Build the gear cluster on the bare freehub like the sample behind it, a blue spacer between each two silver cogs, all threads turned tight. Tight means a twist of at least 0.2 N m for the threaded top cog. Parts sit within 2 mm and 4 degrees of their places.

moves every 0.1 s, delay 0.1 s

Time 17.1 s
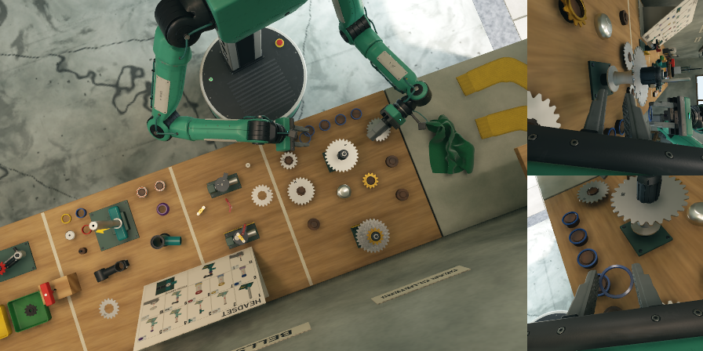C586 R538839309578563503504500400042e411841320 L592841310434539436444418508021e582853419

R534467483500499500500 L510500509496498482500
R535469483 L510501509496498482540
R536476483500499499500 L510503510497497483540
R535485484 L509503510497497483540
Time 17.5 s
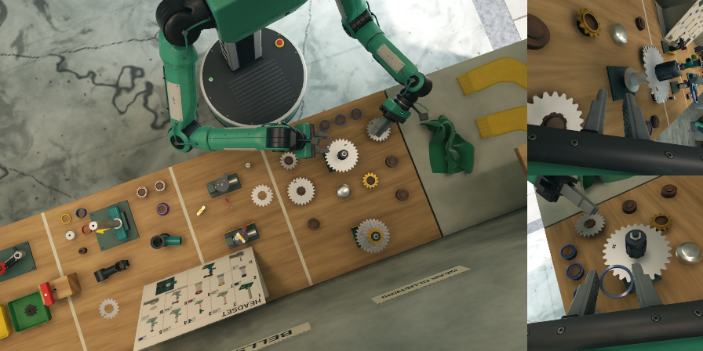C586 R554825301578563504505501400042e430836310 L597842314449551431424436509027e585853426

R530496485 L508503510496498482540e500502515
R524505488499500500500 L507503510496498482536
R513511494 L506504510497497482500
R504513498 L506504511497497482500
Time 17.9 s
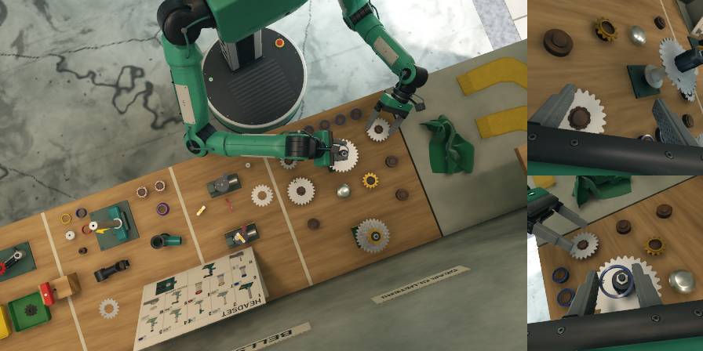C586 R567823295578563505506500400042e443833307 L601844318466559426409459509102e585854433

R499509500 L506505510496498482500
L506506508496498482500
L506508506497497483500
L505510504497498485500
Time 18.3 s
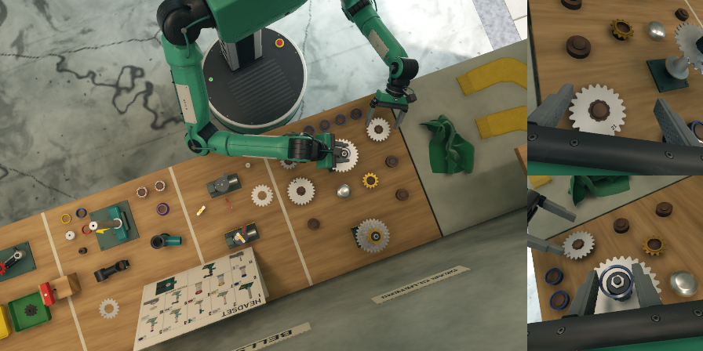C586 R569827294578563504506500400042e443834308 L604846322485561422401485507102e584855442

L502513500498499491500
L500514497499499496500e491504501
L499509498e493503498
L499503500e497501498
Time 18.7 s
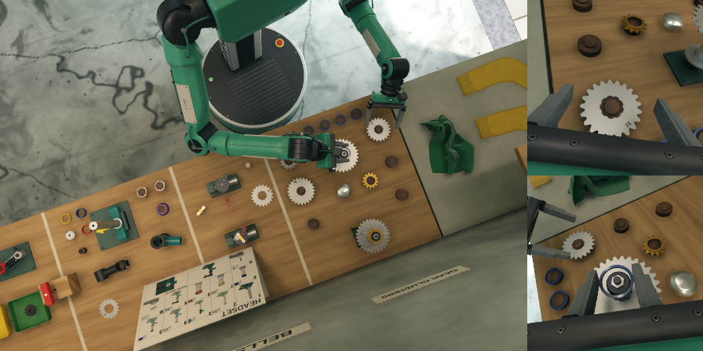C586 R569827294578563504506500400042e443834308 L605852322496561420400500505102e581856446

hold
hold
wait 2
L499498500
L498498500
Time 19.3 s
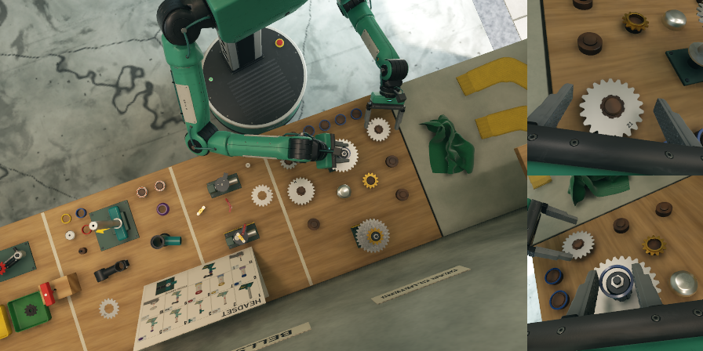C586 R569827294578563504506500400042e443834308 L605853322497561420400500504102e580856446

hold
hold
hold
R499502500
R499505500
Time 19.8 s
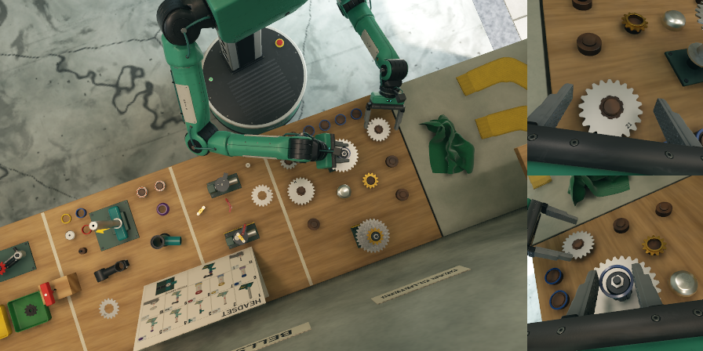C586 R569827294578563504506500400042e443834308 L605853321497561420400500504102e580856446

R499508500
R499509501
R499512501
R499514501
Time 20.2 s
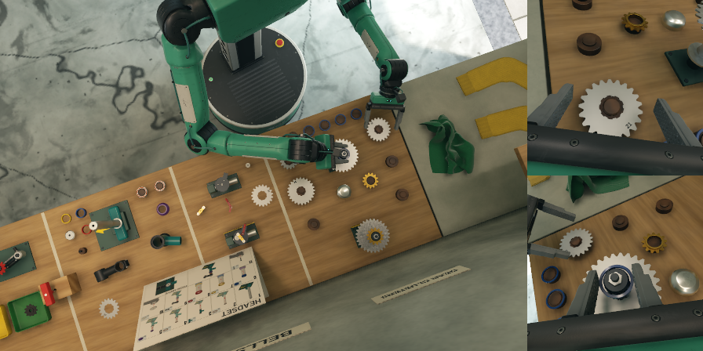C586 R569830294578563504506500400042e442835309 L605853321497561420400500504102e580856446

R499514500
R499512501
R499507501
R499502501
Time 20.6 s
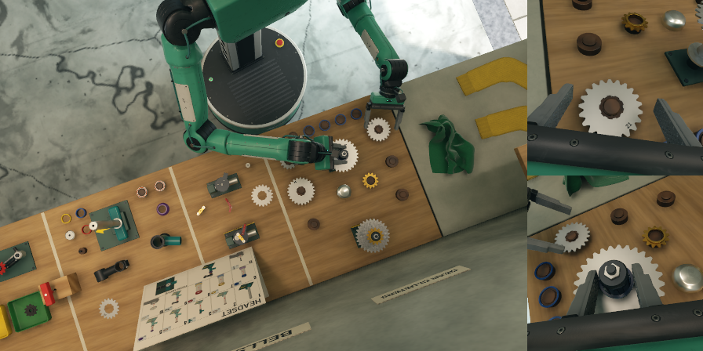C586 R569836294578563504506500400042e441837310 L605853321497561420400500504102e580856446

hold
hold
R499499501500500500512
hold
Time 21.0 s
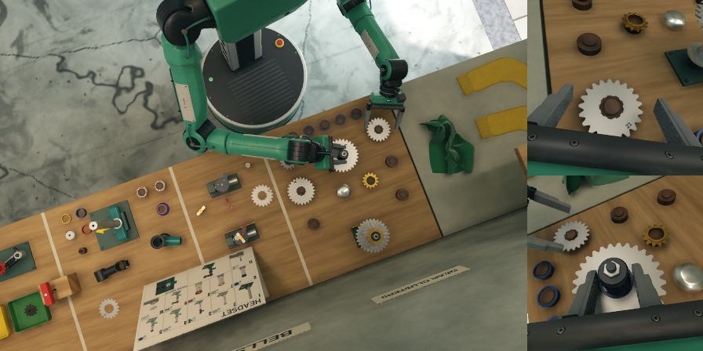C586 R569837294578562504506500400042e441837311 L605853321497561420400500504102e580856446

hold
R499499500
R494497500
R484494500
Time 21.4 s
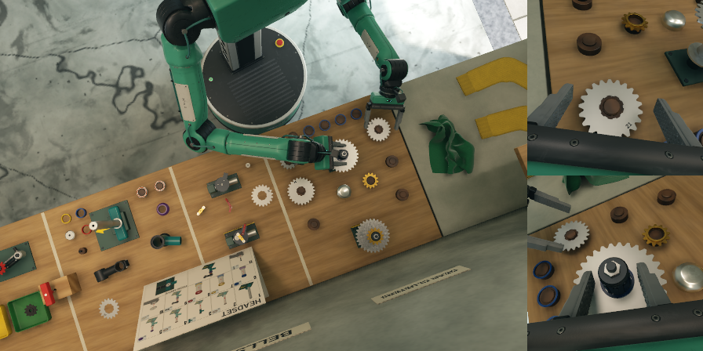C586 R568837294578563504506500400054e441837311 L605853321497561420400500504102e580856446

R473490498500503500500e479502502
R463487494500510499500
R458490488500515499500
R458497481500517499500
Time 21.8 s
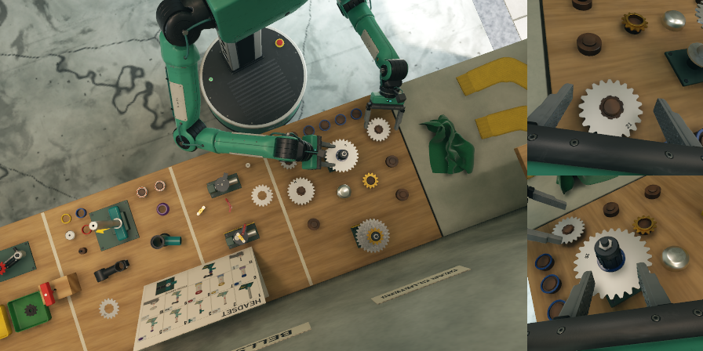C586 R556833292578562497496500400054e432838312 L605853321497560420400500504102e580856446

R462507474500518499540
R468515467499518499540
R473520464499518499540
R475522463499518499533
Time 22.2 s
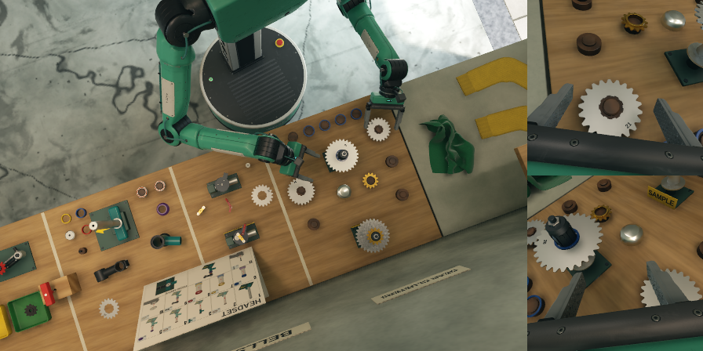C586 R541837279576561476470500405088e418840317 L605853321497561420400500504102e580856446

R478523466499518499500
R481525470499517499500
R489524478500512499500
R497521488500506500500
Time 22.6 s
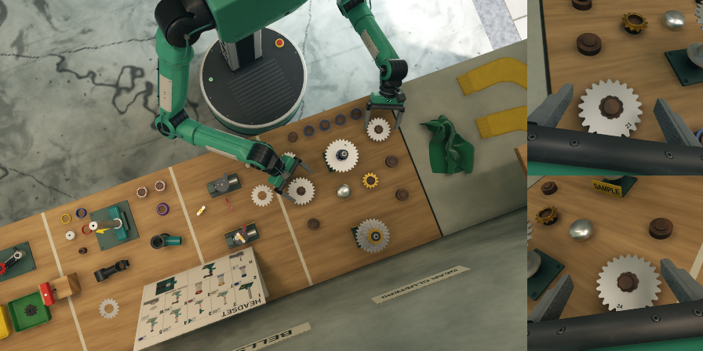C586 R533847265569559458447500415110e414844324 L605853321497561420400500504102e580856446

R501514496
R501506500
hold
hold
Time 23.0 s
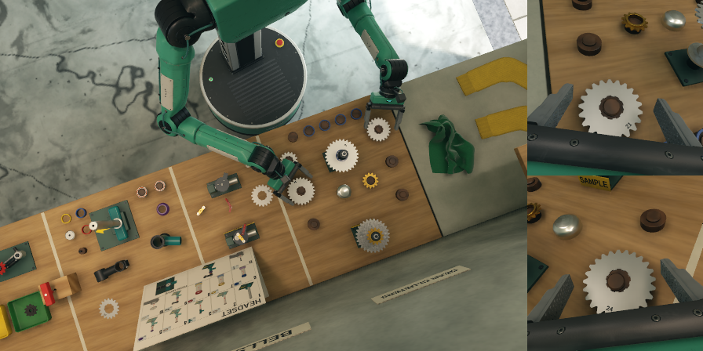C586 R533852263567559456445500417110e415846327 L605853321497561420400500504102e580856446

hold
hold
R500499501
hold
R500499501
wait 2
R503505498
R506510496
R505512497
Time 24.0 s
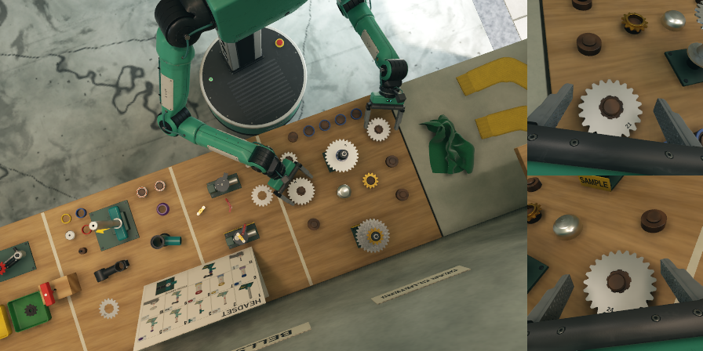C586 R534853263567559456445500417110e416846327 L605853321497561420400500504102e580856446

R501510499
R499506500
hold
R500499501
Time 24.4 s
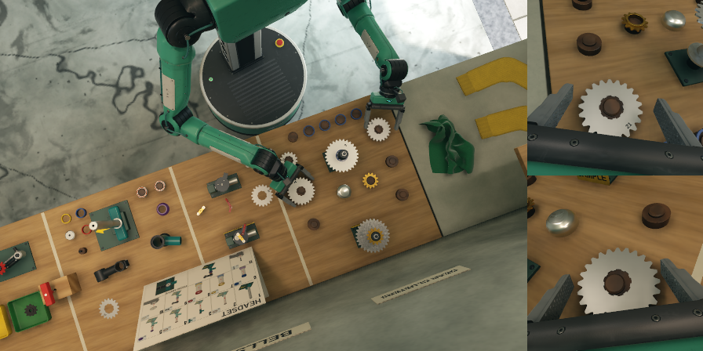C586 R535857261567559456445500417110e417847328 L605853321497561420400500504102e580856446

R500499501500500500460
R500499501500500500460
R499499501500500500460
R499499501500500500490
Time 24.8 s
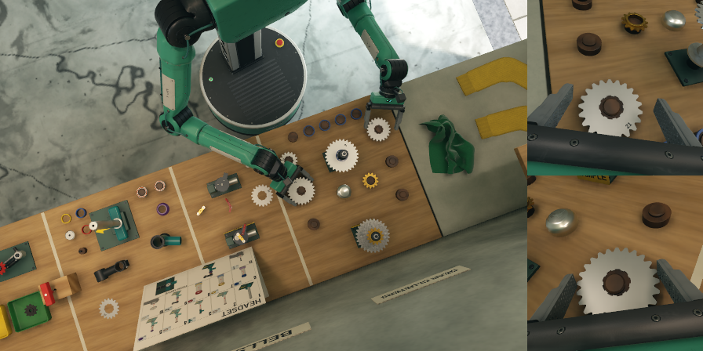C586 R535858261567559456445500417101e417847328 L605853321497561420400500504102e580856446

R499497500500500500490
R500487501500500500490
R502475502500498500500
R508465508500494500500
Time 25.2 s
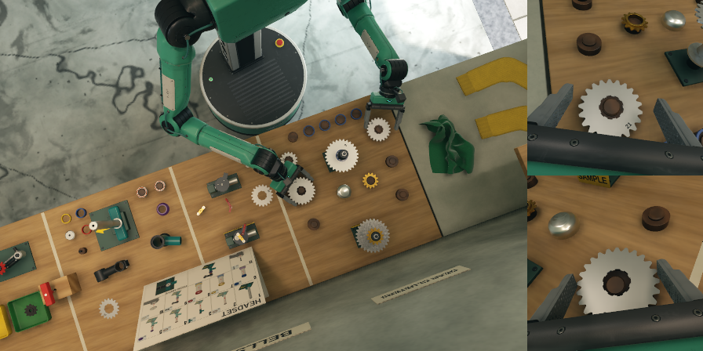C586 R535854262567559456445500416101e417847327 L605853321497561420400500504102e580856446

R515458514500490500500
R521457521500488500500
R525460525500488499500
R528461527500488499500
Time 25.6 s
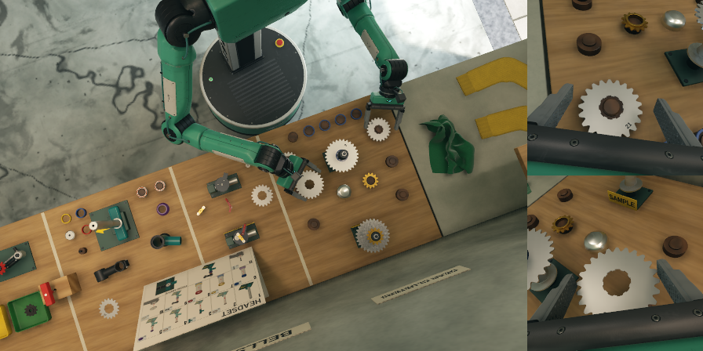C586 R542838268573560466458500409101e421842319 L605853321497561420400500504102e580856446

R528462527500488500500
R529467528500488500500
R530476529500489500500
R531486530500489499500
